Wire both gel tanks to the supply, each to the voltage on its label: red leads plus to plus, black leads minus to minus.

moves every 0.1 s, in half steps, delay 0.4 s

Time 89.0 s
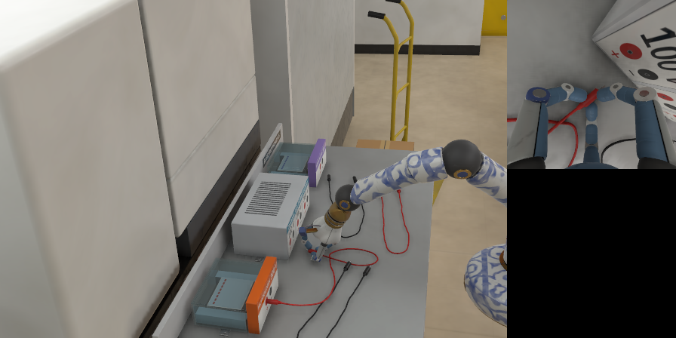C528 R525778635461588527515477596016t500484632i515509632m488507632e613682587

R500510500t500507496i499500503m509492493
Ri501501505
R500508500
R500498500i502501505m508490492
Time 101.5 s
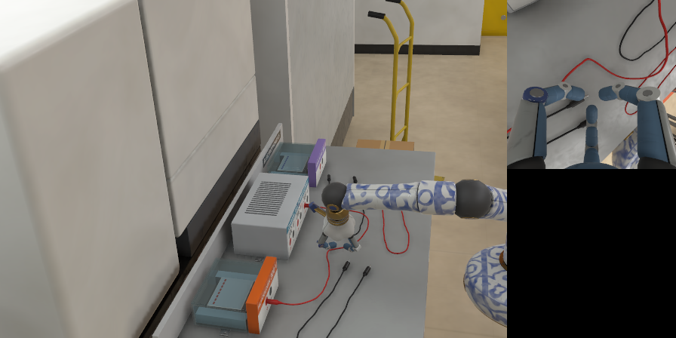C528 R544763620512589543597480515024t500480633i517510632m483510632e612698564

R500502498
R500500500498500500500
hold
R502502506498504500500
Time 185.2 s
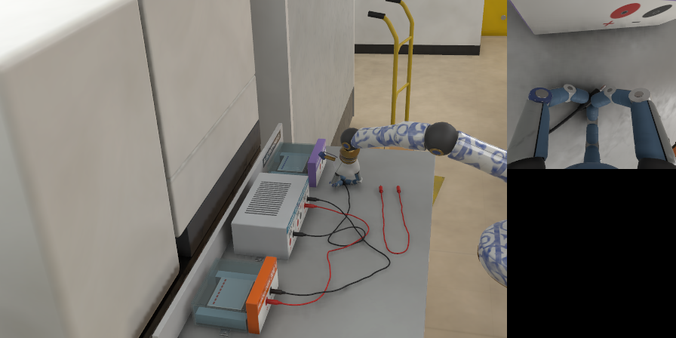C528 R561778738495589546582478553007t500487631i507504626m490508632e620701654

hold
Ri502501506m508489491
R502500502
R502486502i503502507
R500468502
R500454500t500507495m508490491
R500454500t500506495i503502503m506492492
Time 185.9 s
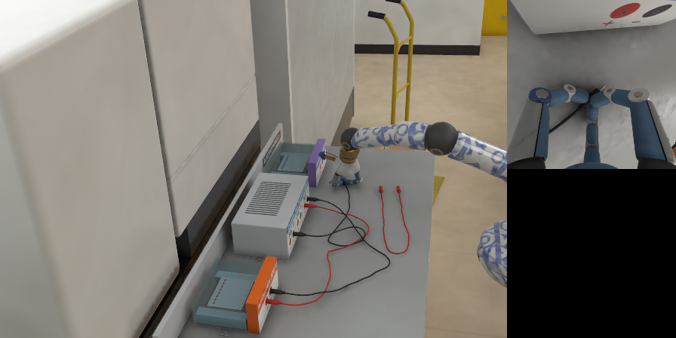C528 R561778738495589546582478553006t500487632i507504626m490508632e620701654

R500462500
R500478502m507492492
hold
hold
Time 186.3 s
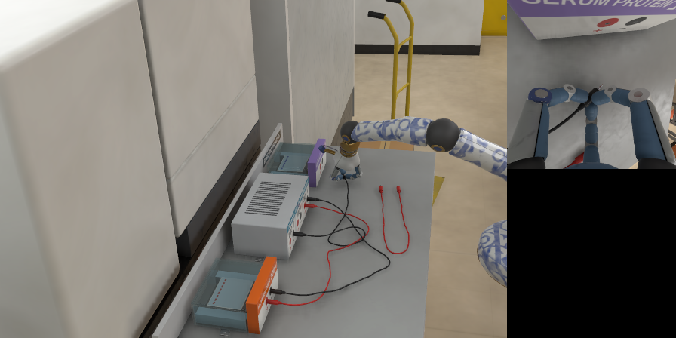C528 R561771738495589545582478553009t500486632i509505630m489506633e621698654

hold
R502500504504490500500
R503498510506480500500
R507496516506470502500
R507496522508460503500
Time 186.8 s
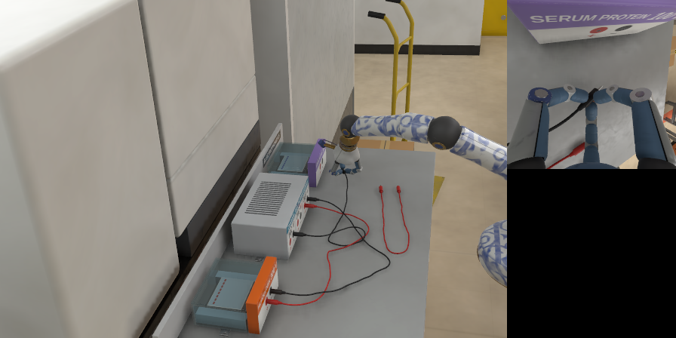C528 R561767739495589545582478553010t500486632i510506631m488507632e622696655

R508498525510454505500t500507495i499500501m509491492
R510498527510450505500t500508494i498499500m510491491
R510498529510448507500t500509494i497498500m511490490
R508500529508448507500
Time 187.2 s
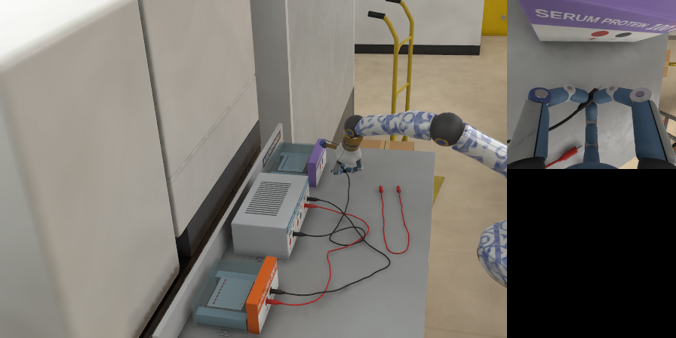C528 R561766741488587547574476563010t500486632i510506631m488507632e624692655

R508502529508448507500t500508494m510490490
R510502529507448508500
R508502531505446510500
R502500530503448512500
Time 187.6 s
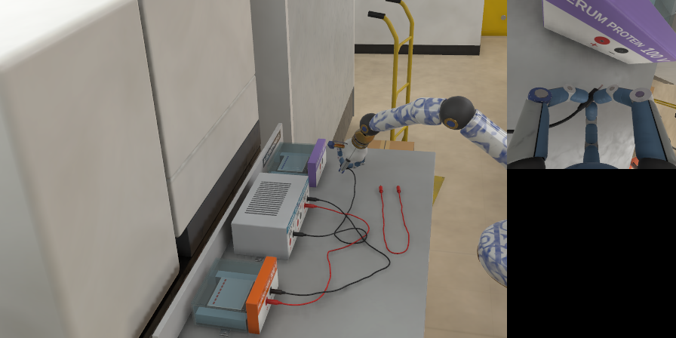C528 R563766747468583545547472584010t500486632i510506631m488507632e633683662

R488500531503454510500
R476502531501462508500
R468506524500478506500
R467506514t500507495i501500501m508491492
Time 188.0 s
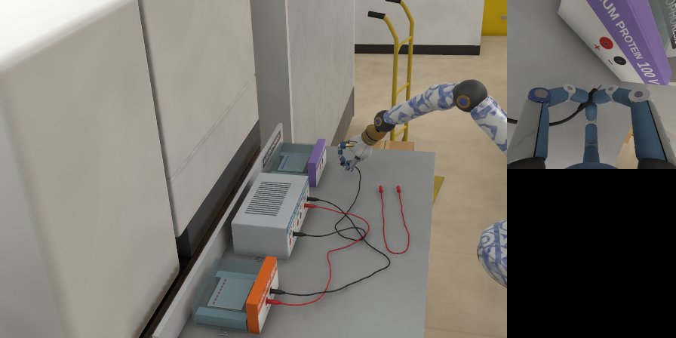C528 R564767752448579533512468594009t500486632i509505631m488506632e648679682

R478504505500498502500t500506496m507493493
R492502501i501501501
Rm508492493
hold
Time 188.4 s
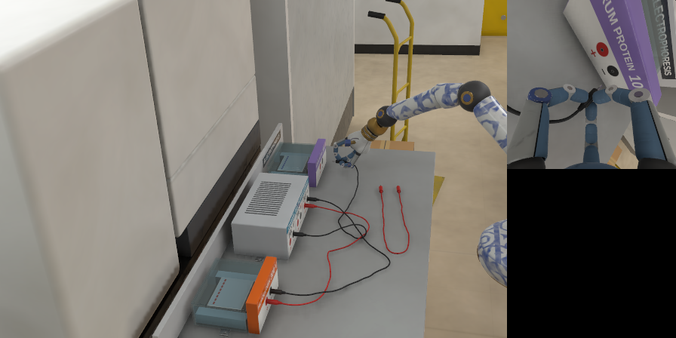C528 R559768758437575519488467594009t500486632i509505631m488506632e655688697

hold
hold
hold
hold
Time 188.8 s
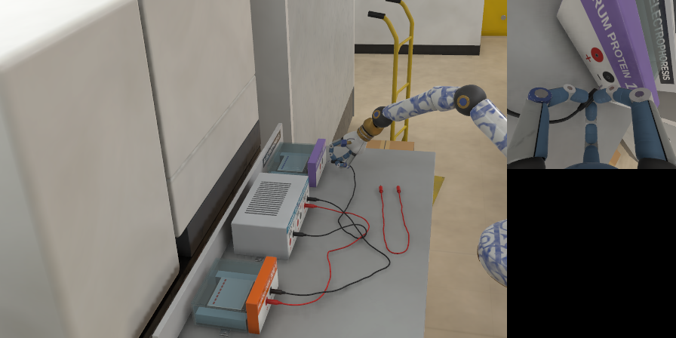C528 R556768759436575518488467593010t500486632i511506632m488506632e653690698

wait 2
R494500500500502502500
R488502501
R486502501
R488500501
R488496501
R488498501
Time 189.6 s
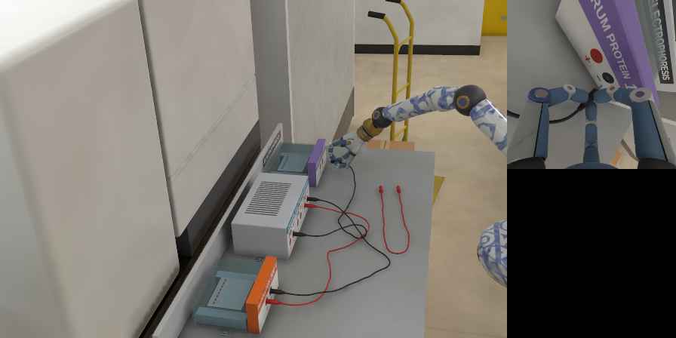C528 R555768759435574519489467594010t500486632i511506632m488506632e652691698

R492500503i500499500m508493493
R496502504
R498504504
R496504504
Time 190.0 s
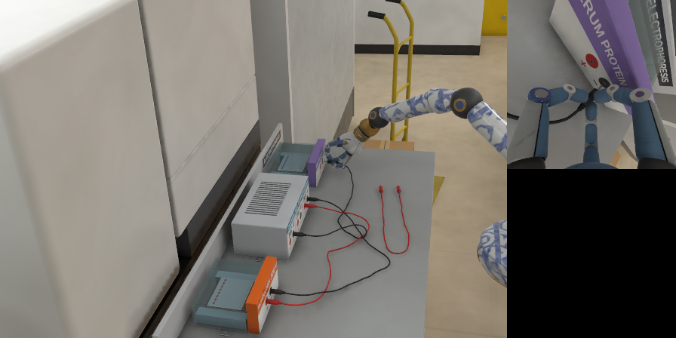C528 R552768759436574519489467594010t500486632i511506632m488506632e650693697

R496500504500500502500
R496500502t500507496i498499500m509492492
R498500502502502502500i497498499m510491491
Ri498499500m509492492
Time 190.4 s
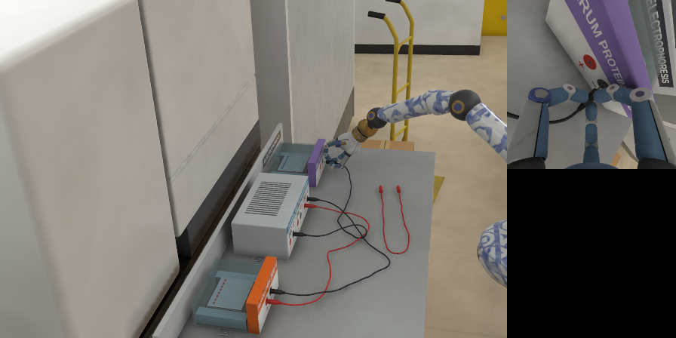C528 R551769760436574519489467594010t500486632i511506632m488506632e649694698

R500500500500500500500t500508495i497499499m509491491
Rt500506496i499500500m507492493
hold
Rt500507496i498499500m509492492
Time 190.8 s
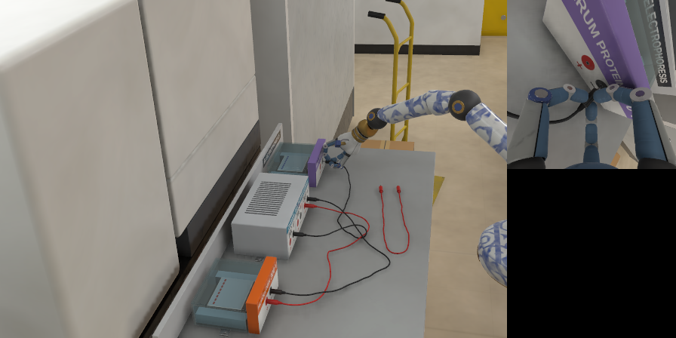C528 R551769760435573520490466593010t500486632i511505631m489506632e649694698

R498500500t500509494i494497497m512490489
Ri493497496m512489488
R496500500500498502500t499510493i492496495m513489487
R496498502t499512492i492496496m515488486
R496498502500500504500t499513491i493496497m516487484
R496498502502500506500t499514490m517487483
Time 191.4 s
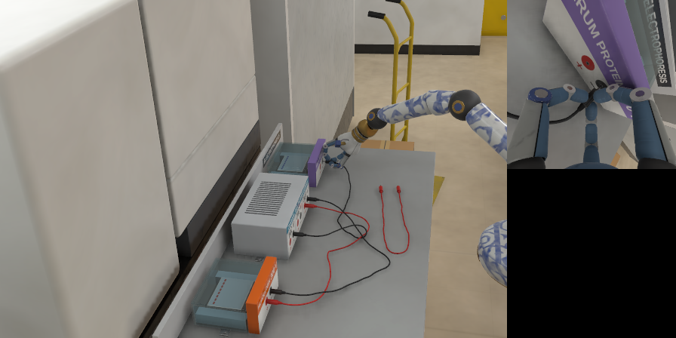C528 R551769760435573520490466593010t500486632i511505631m489506632e649694698

R494498502502500506500m517487482
R492496501502500506500t499514490i496498500
R492498501501500508500t499514489i498499501
R494498502501500508500
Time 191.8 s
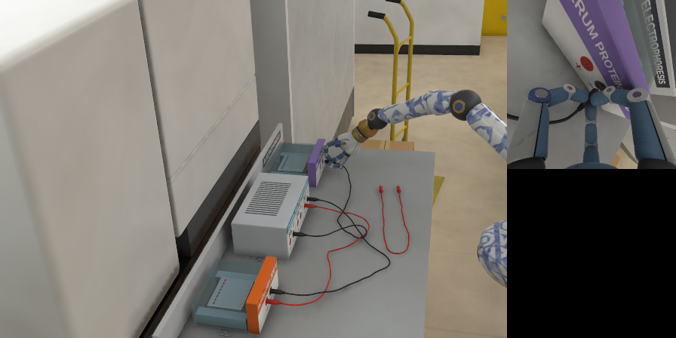C528 R550769760433571519490466593007t500486632i507503628m488506632e650695699

Rt499515488i499499502m517487482
R496498502502502502500t499514489i500500503
hold
hold
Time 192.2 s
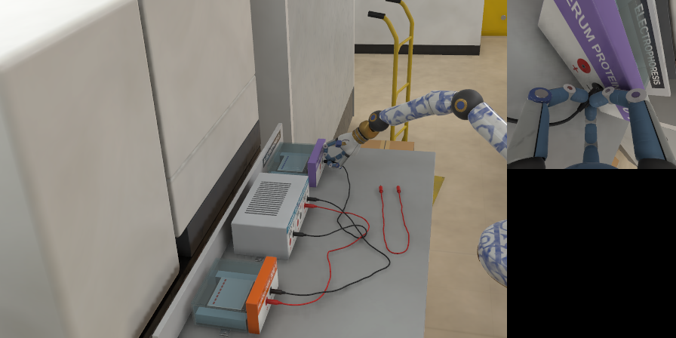C528 R549768760429568520492464593006t500486632i505503627m488506632e652695700

Rt499514488i501500504m517486481
Rt499511491i501500503m514489486
R498500500t500504497i500500501m505496496
Rt500499500i500501500m499500500
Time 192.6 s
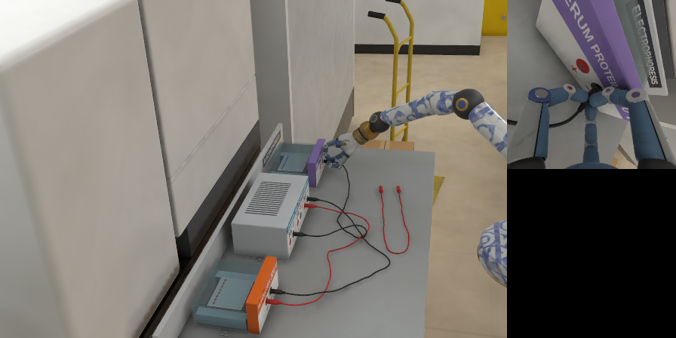C528 R549768760429567521493463593006t500486632i506503627m488506632e653695701

Ri501501500m499501500
R500502498t500498500i502501500m498501500
R504502498t500498500i503501500m498501500
R508500499500498502500t500498500
R518502495502498506500t500498500
R529506492503498510500t500499500i503502502
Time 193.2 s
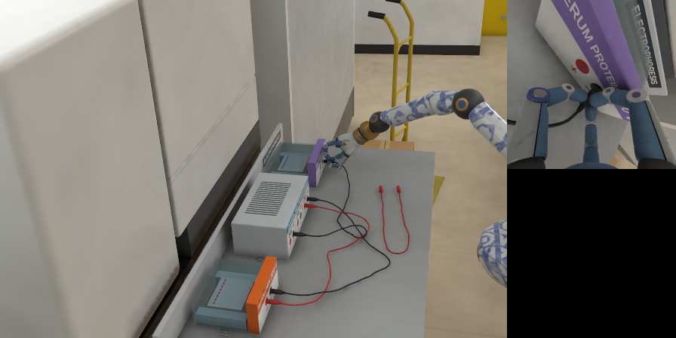C528 R549768760428567521493463593008t500485632i506503627m487506632e653695701

R522502493501498508500t500501500i504503503m500501500
Rt500501500i505503504
Ri504503503
Ri503502502
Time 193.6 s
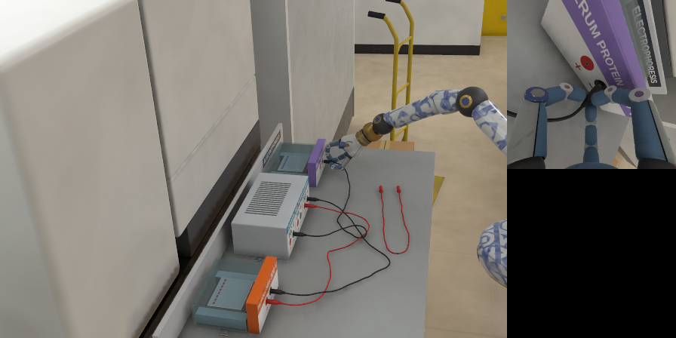C528 R552769759426564521493462592013t500482633i508504627m485507632e656694703

Rt500503500i499500502m502499500
R498498500t500505500i497498501m504498500
R496498500502500500500t500505500
Rt500505500i496498500m504498500
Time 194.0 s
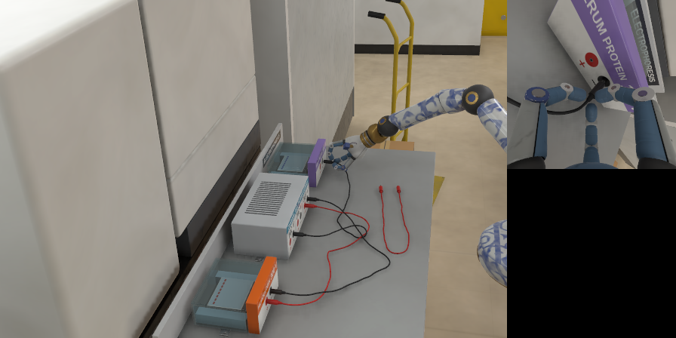C528 R553769759424562521494461592017t500483633i514508631m485508632e662694706

Rt500505500i496498500m504498500
R498500502t500502500i496498500m504498500
Ri499500499m501499499
Rt500509494i488493491m512493491
R496500502t500517486i480488480m521488479
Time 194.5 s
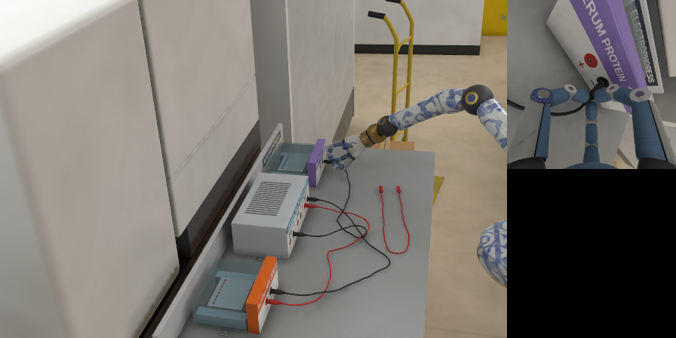C528 R553769759424562521494461592008t500488633i511506633m489506632e661694705

Rt500520483i477486476m525486474
Rt500522481i479488477m526484470
Ri480488478
hold
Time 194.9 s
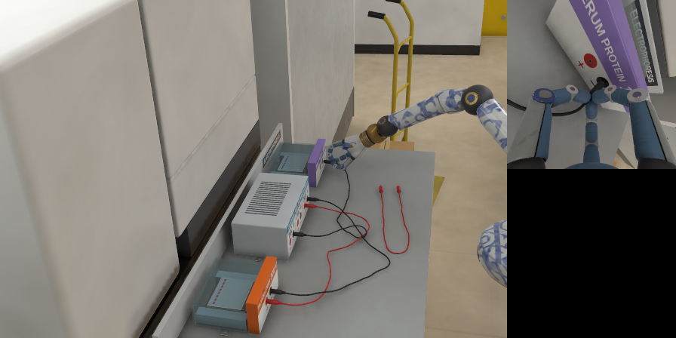C528 R553769759424562521494461592005t500489633i508505632m490506633e661694705

R494498502
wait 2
R488498503
R484496505
R480496505
R480500505
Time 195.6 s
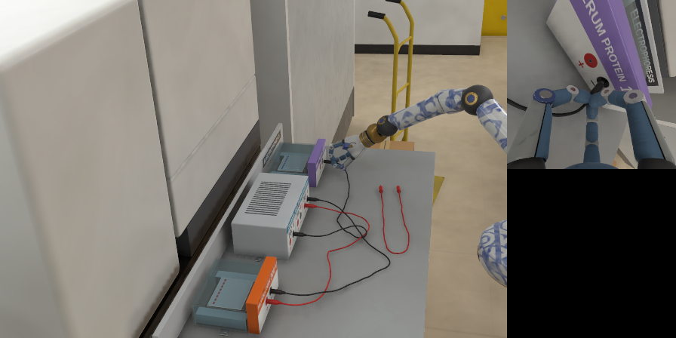C528 R553769759425562521493461592001t500490633i503502628m491506633e661694705

R480500507
R475500508
R473500508
R469502508
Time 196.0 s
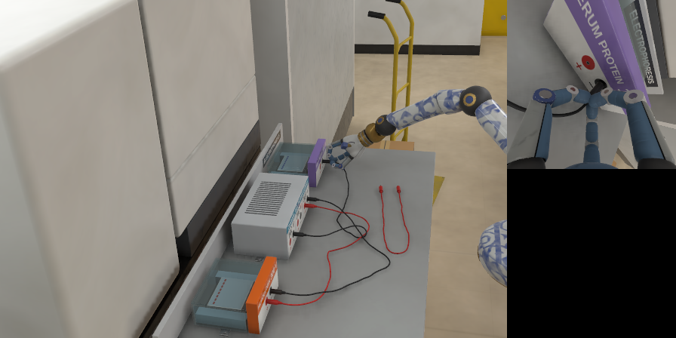C528 R552768759425562521493461592001t500490633i503502628m491506633e659695705

hold
Ri481489481m527485472
hold
hold
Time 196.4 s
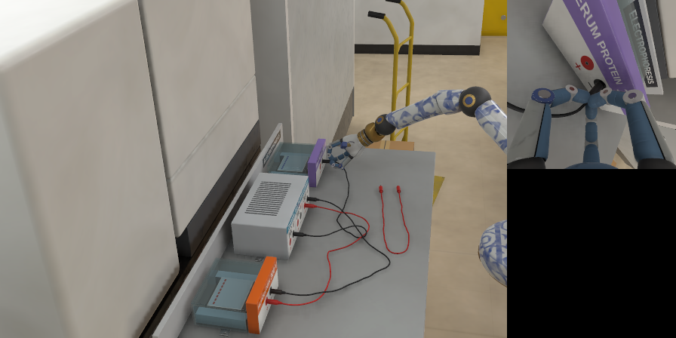C528 R551768759425563521493461592001t500489632i503501627m490505632e658695704

R484502503t500521484i483491484m525487476
R496502498t500510492i495497495m513493488
R506496494500502498500t500496499i509506503m498502498
R517488491498500494500t500491500i514509505m492505500
R535470486495500484500t500490501i513508505m490505501
R549460483492502475500t500494501
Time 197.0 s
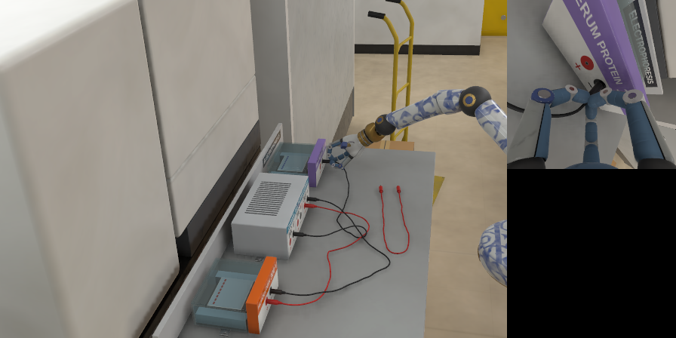C528 R551768759425562521493461592001t500489632i503501627m490505632e658695704

R554462471490512467500m497501501
R555470461488526465500
R545482451490542475500m501500500
R538498446495554486500m501500500
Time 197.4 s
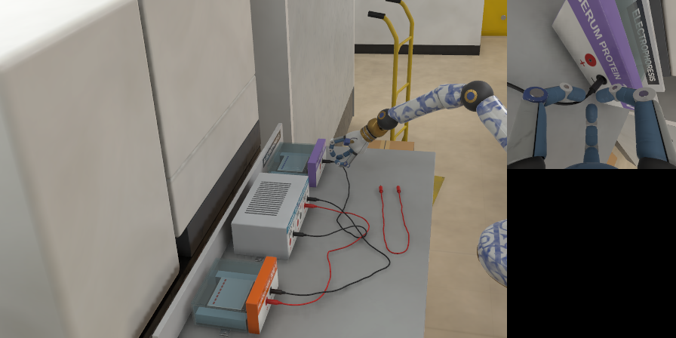C528 R555765758429567520491463592018t500482632i513508631m485509632e659689700

R534504446497560492500
R529502448496560494500
R529500450496558494500
R529500448496558494500
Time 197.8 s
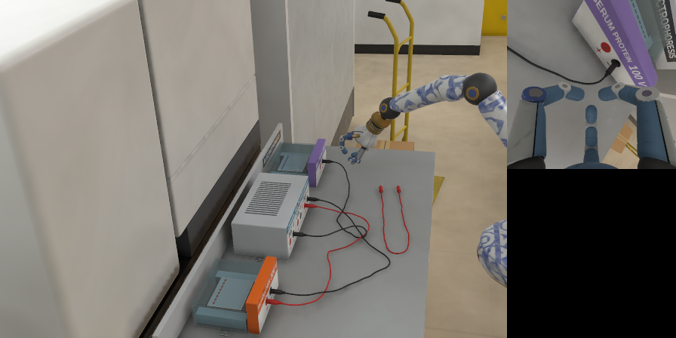C528 R568759749450582528507472596024t500480632i517510633m482510633e654676682

R529500448494560496500
R529502448494560496500
R532508446496558496500
R534516442496558496500
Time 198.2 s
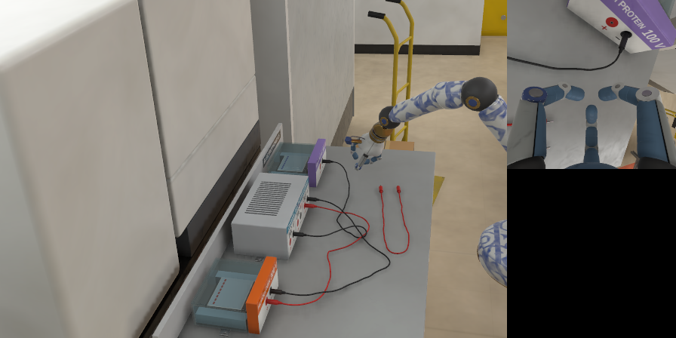C528 R575760738469585543547474585024t500480632i517510633m483510633e646671660

R534526440496554498500
R534536442496546498500
R527536454496534498500
R520530467498522498500
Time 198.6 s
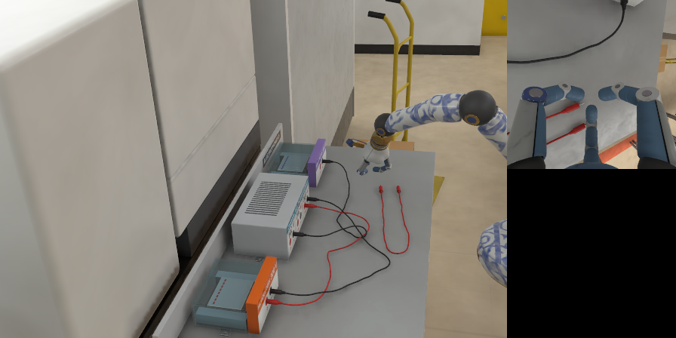C528 R583761726491587549578476558024t500480632i517510633m483510633e639673642

R511518483
R502506494498502500500
hold
hold
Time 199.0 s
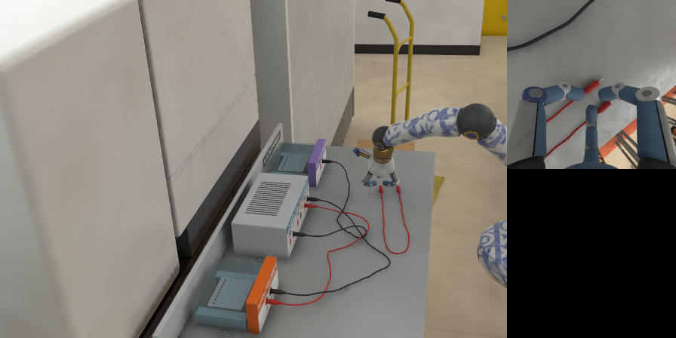C528 R589768715506588547592477532024t500480632i517510633m483510633e635678631

R501506510
R503514520500498500500
R502520524500496500500
R503522522
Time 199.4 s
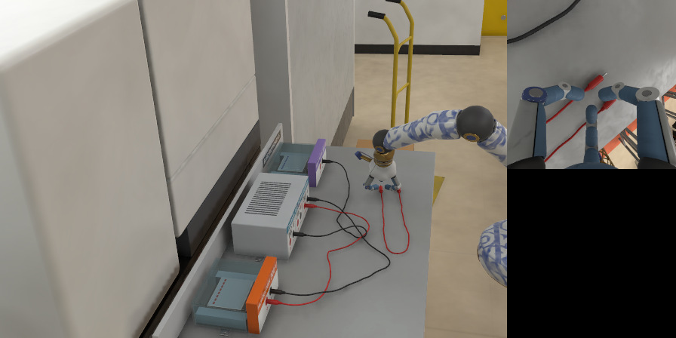C528 R590769713507589546593477530024t500480632i517510633m483510633e634679629

R503524516
R501524508
R502518504
R500512502
